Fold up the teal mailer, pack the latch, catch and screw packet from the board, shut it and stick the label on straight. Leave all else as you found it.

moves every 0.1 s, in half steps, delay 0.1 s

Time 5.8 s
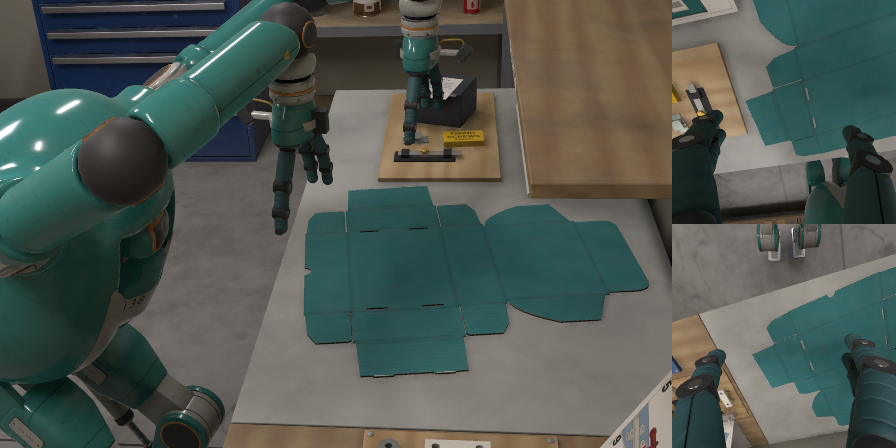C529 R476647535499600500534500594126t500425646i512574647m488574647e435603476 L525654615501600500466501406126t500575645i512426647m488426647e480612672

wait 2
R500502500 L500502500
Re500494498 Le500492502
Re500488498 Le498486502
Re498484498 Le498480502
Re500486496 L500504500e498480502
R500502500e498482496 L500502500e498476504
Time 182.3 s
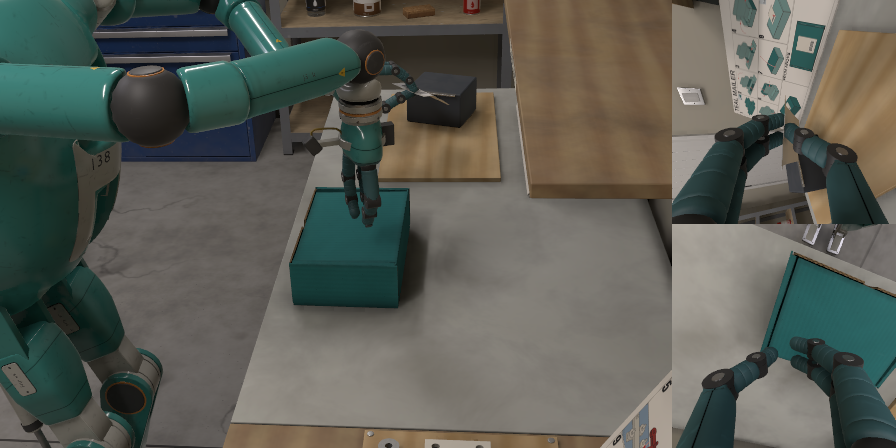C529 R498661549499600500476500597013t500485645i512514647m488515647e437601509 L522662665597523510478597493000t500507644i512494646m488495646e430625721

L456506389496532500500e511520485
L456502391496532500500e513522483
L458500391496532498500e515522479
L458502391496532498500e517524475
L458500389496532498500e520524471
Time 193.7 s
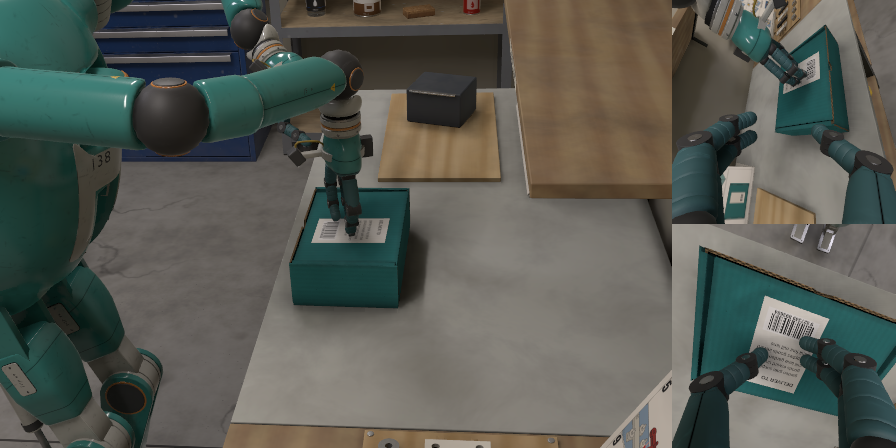C529 R490675569500600500478500597034t500474646i512525647m488526647e440607515 L482654615550548428436576507059t500539645i512463647m488462647e429599723

R478516503m500499500 L500500500
R494518502
R500522500
R500520500t500499500
hold
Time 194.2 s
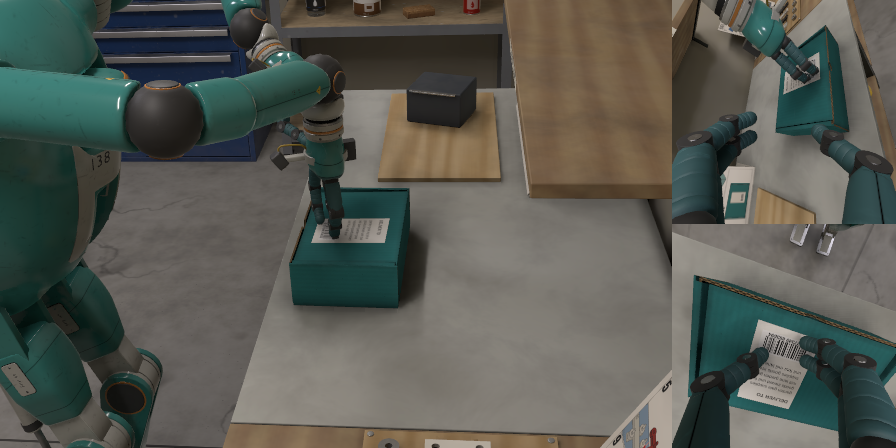C529 R485677570500600500478500597033t500474646i512525647m488525647e439608514 L482653615550548428436576507059t500539645i512463647m488462647e429599723

hold
Rm500501500
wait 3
R500506500t500494501i500505500m500506501
R500492500t500490501i500510500m500511501
R500480500t500488501i500511500m500512501
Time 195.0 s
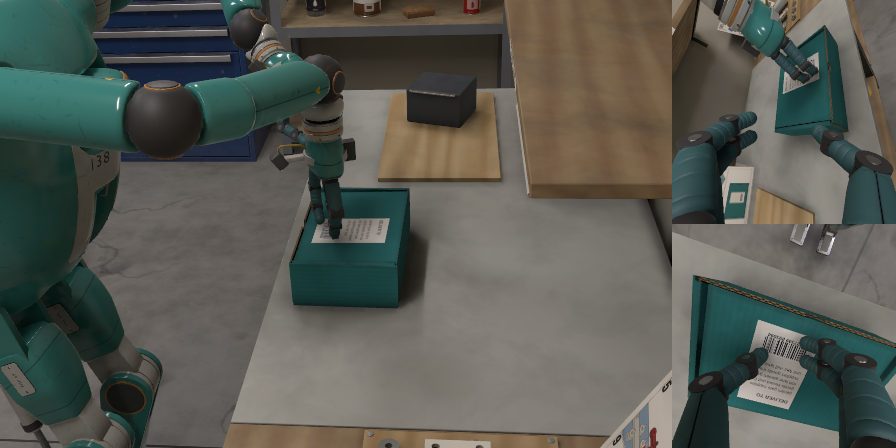C529 R485677570499600499478500597037t500473645i512527647m488526646e439608514 L482654615549549428436576507059t500539645i512463647m488462647e429599723

R500468498t500495500i500504500m500505500
R497466490t500494500i500506500m500506500
R495470480
R492472463t500497500i500504500m500503500
R487470449
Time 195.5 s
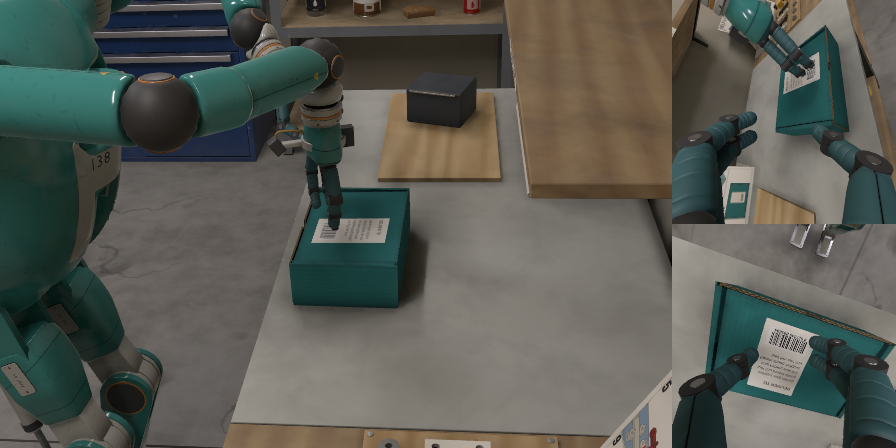C529 R484669567499600500477500597059t500461646i512537647m488538647e437603509 L482654615550548428436576507059t500539645i512463647m488462647e429599723

R483468441e473476450
R483470441e471476452
R485470443e471478454
R485472441
R485470441
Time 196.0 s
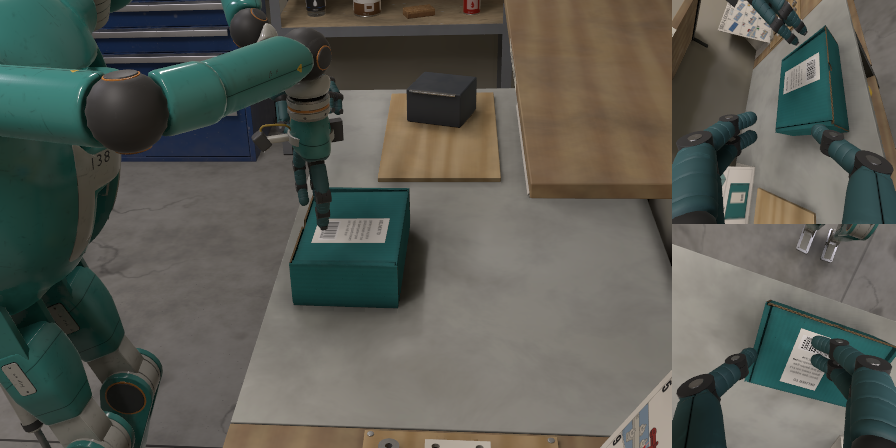C529 R480661552499600500477500597060t500461646i512538647m488538647e430598496 L482654615549549428436576507059t500539645i512463647m488462647e429599723

R483468441
R483468443
R485472447
R492484467
R499496488
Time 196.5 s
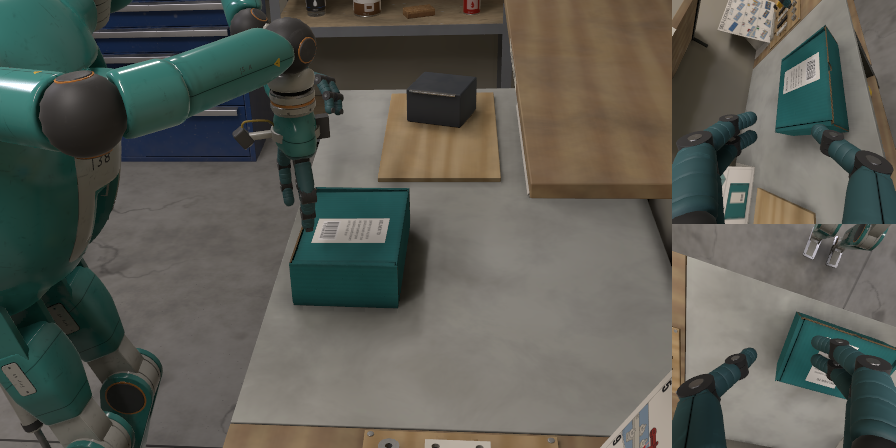C529 R476652537499600500477500597060t500461646i512538647m488538647e421594487 L482654615550548428436576507059t500539645i512463647m488462647e429599723

hold
hold
hold
hold
hold
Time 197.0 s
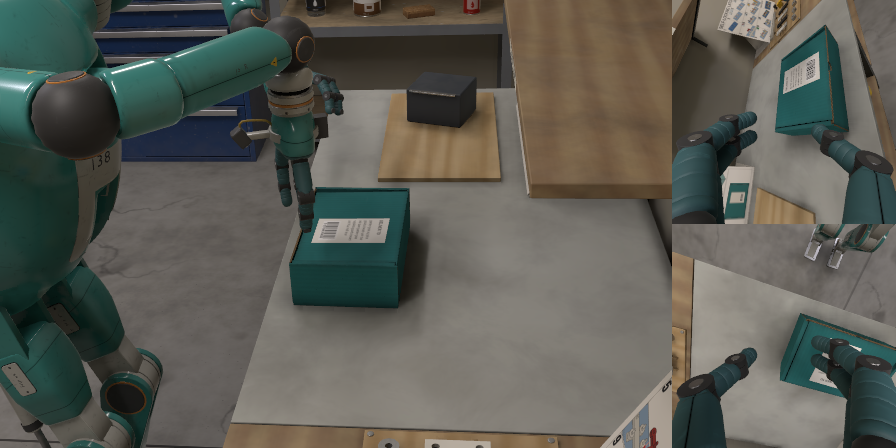C529 R476652537499600500477500597060t500461646i512538647m488538647e421594487 L482654615550549428436576507059t500539645i512463647m488462647e429599723

hold
hold
hold
hold
hold
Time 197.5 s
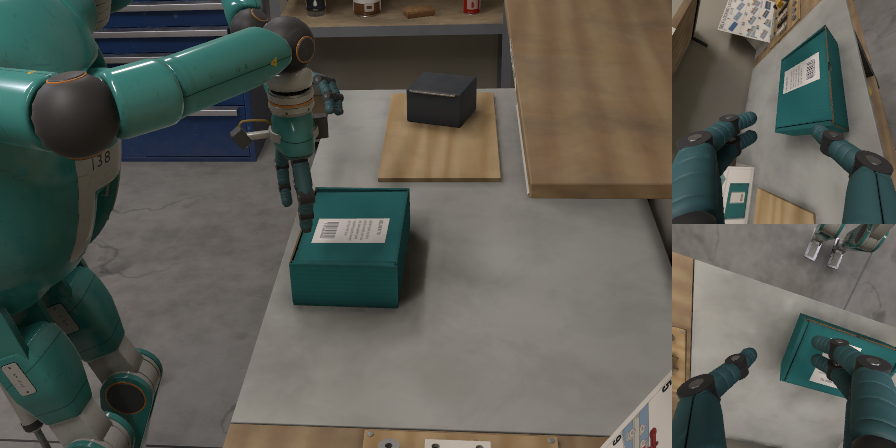C529 R476652537499600500477500597060t500461646i512538647m488538647e421594487 L482654615550549428436576507059t500539645i512463647m488462647e429599723

done
